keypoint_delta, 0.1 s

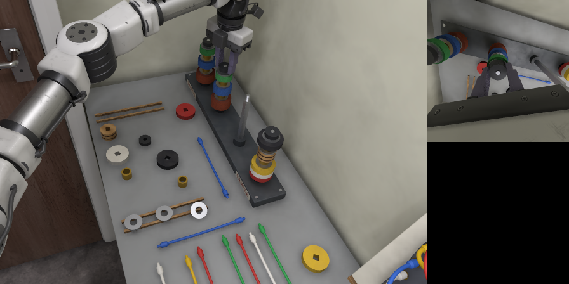R 77 573 797, 1 100 1, 75 0 -66, 32. Base. Camera 1555, 6 74 67, 100 -8 0

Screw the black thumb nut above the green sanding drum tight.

R501500500489500507508500493 B500500500
